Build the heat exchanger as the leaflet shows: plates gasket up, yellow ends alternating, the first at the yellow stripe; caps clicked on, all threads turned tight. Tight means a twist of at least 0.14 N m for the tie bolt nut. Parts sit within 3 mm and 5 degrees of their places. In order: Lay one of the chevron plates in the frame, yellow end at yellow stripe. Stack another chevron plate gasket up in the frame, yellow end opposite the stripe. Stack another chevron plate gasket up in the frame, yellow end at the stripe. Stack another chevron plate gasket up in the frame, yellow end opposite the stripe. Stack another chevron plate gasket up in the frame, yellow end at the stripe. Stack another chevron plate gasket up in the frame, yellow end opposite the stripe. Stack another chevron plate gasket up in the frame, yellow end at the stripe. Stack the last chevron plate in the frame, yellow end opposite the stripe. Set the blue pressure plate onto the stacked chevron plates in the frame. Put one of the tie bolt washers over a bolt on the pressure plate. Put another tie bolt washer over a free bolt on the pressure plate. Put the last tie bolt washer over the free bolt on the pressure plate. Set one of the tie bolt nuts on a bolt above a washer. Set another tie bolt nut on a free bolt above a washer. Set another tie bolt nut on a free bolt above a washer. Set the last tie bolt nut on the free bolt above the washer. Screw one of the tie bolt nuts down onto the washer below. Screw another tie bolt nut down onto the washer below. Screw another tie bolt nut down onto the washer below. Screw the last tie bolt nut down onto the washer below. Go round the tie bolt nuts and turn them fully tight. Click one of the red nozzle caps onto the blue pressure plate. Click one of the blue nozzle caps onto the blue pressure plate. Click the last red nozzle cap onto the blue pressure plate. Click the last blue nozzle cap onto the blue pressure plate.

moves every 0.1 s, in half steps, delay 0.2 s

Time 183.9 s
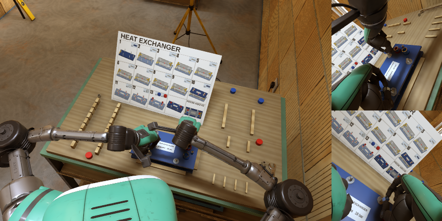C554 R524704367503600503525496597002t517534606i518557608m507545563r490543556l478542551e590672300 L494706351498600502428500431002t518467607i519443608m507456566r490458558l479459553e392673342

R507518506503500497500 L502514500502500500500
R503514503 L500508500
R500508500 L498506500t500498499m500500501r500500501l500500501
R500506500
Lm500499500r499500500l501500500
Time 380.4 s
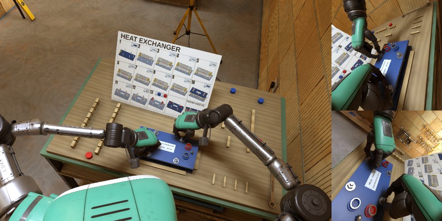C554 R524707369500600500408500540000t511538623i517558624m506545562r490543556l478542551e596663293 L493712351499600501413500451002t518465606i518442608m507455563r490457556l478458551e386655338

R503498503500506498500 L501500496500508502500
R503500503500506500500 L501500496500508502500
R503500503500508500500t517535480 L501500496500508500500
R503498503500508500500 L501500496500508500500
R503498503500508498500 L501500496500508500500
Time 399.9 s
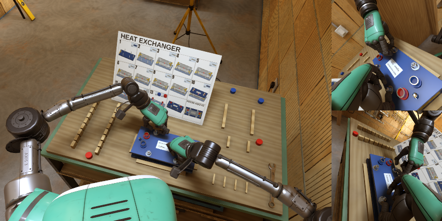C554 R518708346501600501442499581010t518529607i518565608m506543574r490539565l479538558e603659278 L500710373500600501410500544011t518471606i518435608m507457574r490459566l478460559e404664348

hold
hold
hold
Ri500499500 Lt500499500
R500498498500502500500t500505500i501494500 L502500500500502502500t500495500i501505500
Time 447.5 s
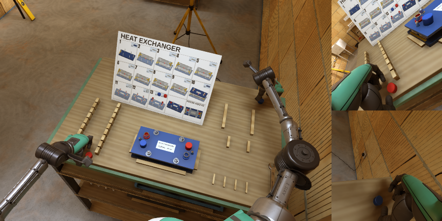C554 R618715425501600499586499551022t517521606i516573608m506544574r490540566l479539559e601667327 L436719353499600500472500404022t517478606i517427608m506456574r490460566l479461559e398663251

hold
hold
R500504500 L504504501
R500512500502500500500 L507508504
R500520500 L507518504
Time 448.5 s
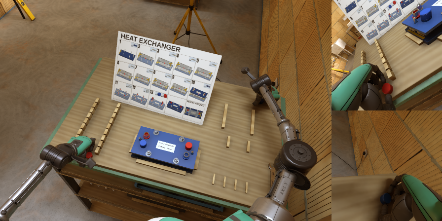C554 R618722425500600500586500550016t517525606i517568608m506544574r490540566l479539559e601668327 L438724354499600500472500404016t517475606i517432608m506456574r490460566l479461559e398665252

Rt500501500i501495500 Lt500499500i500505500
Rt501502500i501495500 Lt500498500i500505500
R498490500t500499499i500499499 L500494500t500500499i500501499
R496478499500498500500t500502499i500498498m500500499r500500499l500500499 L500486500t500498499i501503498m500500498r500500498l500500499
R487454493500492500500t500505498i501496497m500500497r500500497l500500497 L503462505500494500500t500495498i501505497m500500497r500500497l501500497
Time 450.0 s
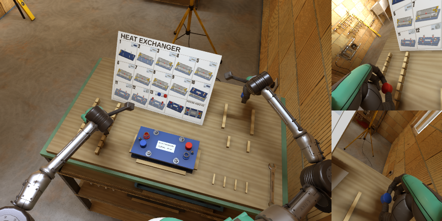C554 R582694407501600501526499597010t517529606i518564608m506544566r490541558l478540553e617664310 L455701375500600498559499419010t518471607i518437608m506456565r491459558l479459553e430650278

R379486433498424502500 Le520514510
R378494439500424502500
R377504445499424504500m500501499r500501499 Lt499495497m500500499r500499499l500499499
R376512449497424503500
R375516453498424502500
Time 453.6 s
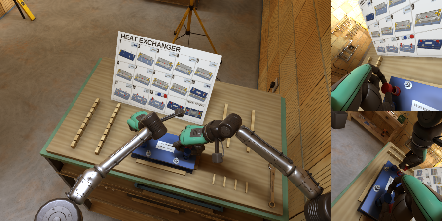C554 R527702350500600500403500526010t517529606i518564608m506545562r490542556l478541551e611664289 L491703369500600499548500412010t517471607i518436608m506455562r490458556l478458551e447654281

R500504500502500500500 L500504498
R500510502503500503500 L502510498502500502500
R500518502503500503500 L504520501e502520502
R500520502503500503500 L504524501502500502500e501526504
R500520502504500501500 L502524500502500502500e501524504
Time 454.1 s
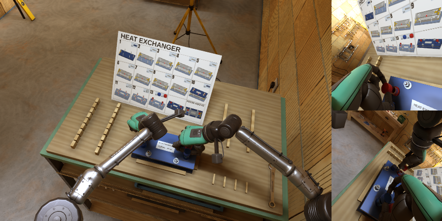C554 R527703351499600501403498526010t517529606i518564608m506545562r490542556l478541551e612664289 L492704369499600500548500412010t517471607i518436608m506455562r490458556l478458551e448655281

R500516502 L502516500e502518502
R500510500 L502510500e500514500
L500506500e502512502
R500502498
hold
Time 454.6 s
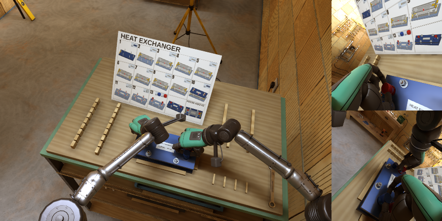C554 R527707352498600503403497526010t517529606i518564608m506545562r490542556l478541551e612665289 L492709369498600501548502412010t517471607i518436608m506455562r490458556l478458551e448660282

L498500498
hold
hold
hold
hold
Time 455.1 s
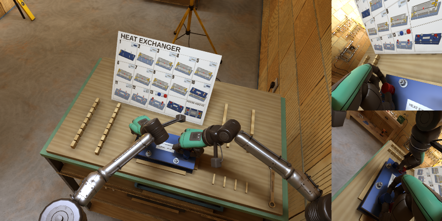C554 R527708351498600503403497526010t517529606i518564608m506545562r490542556l478541551e612665288 L492709369498600501548502412010t517471607i518436608m506455562r490458556l478458551e447660282

hold
L498498500
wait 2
R500504498t501510496i502488495m500500502r500501501l500500501 L500502500t500490496i503513494m500500501r500499501l501501501
R500508498t501516492i503482491 L500506500t501483491i504519489m500500502
R500514498t502519490i504480488m500500501 L500514498t501481490i504521487m500500501
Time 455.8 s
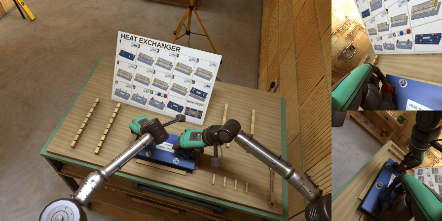C554 R527708351498600503403497526010t517529606i518564608m506545562r490542556l478541551e612665288 L492709369498600501548502412010t517471607i518436608m506455562r490458556l478458551e447660282

R500520498t502520489i503478487r499500499l501500500 L502520498t502479489i504522487r500500499
R500524498t503520489m500500499 L500522500i504522487m500500499l500499499
R500530500500500500500l500501499 L500530500500500500500
R500534500i504478488 L500534500
R500538500 L500536500
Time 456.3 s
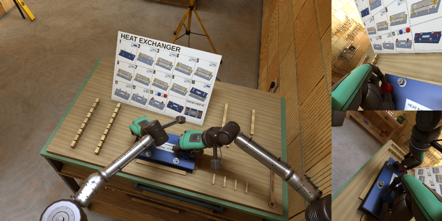C554 R527710351497600504403497526010t517529606i518564608m506545564r490543556l478541552e612666288 L492711369498600502548503412010t517471606i518436608m506455564r490457556l479459551e448662282

R500532500 L500532502e498524502
R500522500 L502524502e500524502
R500510500 L502514502
R500498500 L500502502
R500492500 L500494500
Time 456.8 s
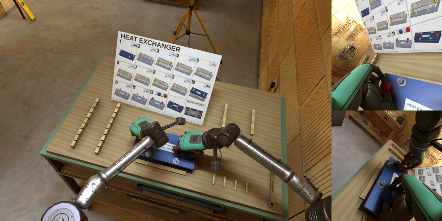C554 R527711351497600504404496526010t516529606i518564608m506545563r489543556l478542551e612667288 L492712369498600502548503412010t517471606i518436607m506455563r490457556l478458551e447664282

R500486500 L500490500
R500486500 L500490500
hold
hold
L500492498
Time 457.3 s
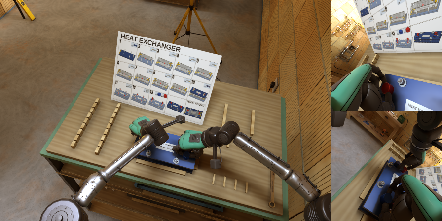C554 R527710351498600503403497526010t517529607i517563610m506545563r489543556l478542551e612667288 L492711369498600501548502412010t517471607i518437609m506455563r490457556l478458551e447664282

R501498496
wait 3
Lt503478487
hold
Rt502521487i505479485
hold
Rt501521489i504480487 Lt503479489i504520487
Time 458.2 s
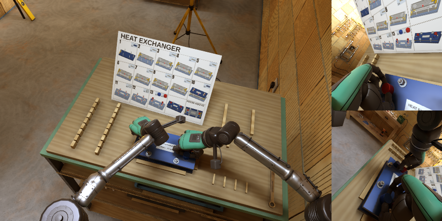C554 R527710351498600503403497526010t518529607i517563609m506545563r489543556l478542551e612667288 L492711369498600501548502412010t517471608i518437609m506455563r490457556l478458551e447664282

R500496498t500510495i502489494 Lt501489495i501511494
R500492498t500499500i500499500 L500490498t501500500i501500500
Ri499501500 L500492498t500501500i501499500
Rt500498500i499502500 L500498498t500502500i501498500
R500498500t500498500i500502499 L500504498t499502499i500498499
R500502500t500497499i500503499 Lt499503499i499497499
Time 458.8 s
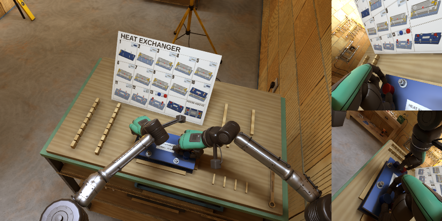C554 R527709351498600503403497526013t517527608i517565610m506545563r489543556l478542551e612666288 L492710369498600502548502412013t517473609i518435610m506455563r490457556l478458551e447663282

R500498500t499492500i499509498m500499504r500498503l500500502 L500498498t499508498i499490498m500501505r500502503l500501501
R500488500i499508499m500498507r500498506l501498505 L500488498t500505499i499492499m500502507r500502506l501502505
R500476498t499497499i499505499m500498508r501498506l501497506 L498470491i499496499m500501507r500502506l500502504
R500470498m500500506r500500503l501499503 L496454481t500499500m500500506r500500503l500502506
R498472498i500499499m500501504r500500502l500500502 L492436461m500499504r500500502l500501504
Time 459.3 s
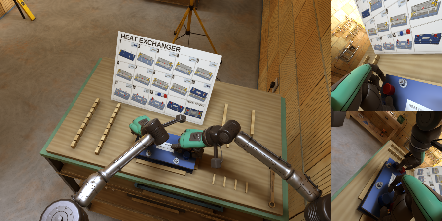C554 R527707351498600503403497526024t516519608i516574608m506543570r490540561l478540555e612666288 L492708369498600501548502412023t517480607i517426608m506457569r490460561l479460554e447662282

R498480500r500500502l500500502 L487424438r500500502l501500504
R498480500m500500502r500499503 L484420423m500500502e436458482
R500472500r500500502 L485422419r500500502e443456480
R500446500r500500502l501500501 L488438434r500500502
R500414500 L491462457
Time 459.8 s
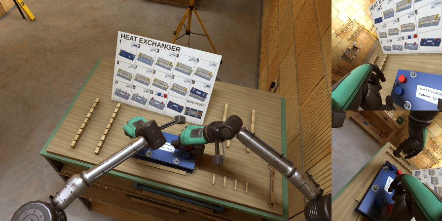C554 R527701351498600503403497526022t516521606i517573607m506544574r490540565l478540558e612665289 L488689353498600502548503412022t516479607i517427608m506457574r490460564l479461559e433653278

R500400500 L494482478
R500404502l500499501e483466513 L500492492
R500430500
hold
R500494500
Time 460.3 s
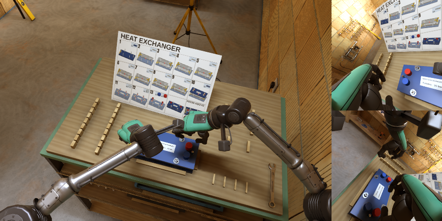C554 R527678351498600503403497526022t516521606i517573607m506543574r490540566l479539560e609658291 L487684347498600502548503412022t516479607i517427608m506457574r490460566l479460559e429651277

R500500500
hold
hold
hold
hold
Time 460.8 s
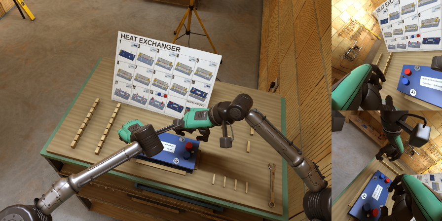C554 R527678351498600503403497526022t516521606i517573607m506543574r490540566l479539560e608658291 L487684347498600501548502412022t516479607i517427608m506457574r490460566l479460559e429651277

hold
hold
hold
hold
hold
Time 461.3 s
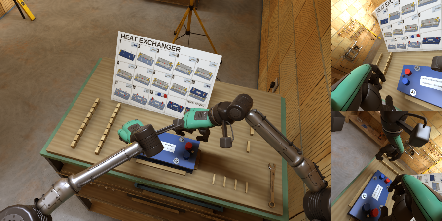C554 R527678351498600503403497526022t516521606i517573607m506543574r490540566l479539560e609658291 L487684347498600501548502412022t516479607i517427608m506457574r490460566l479460559e429651277

done
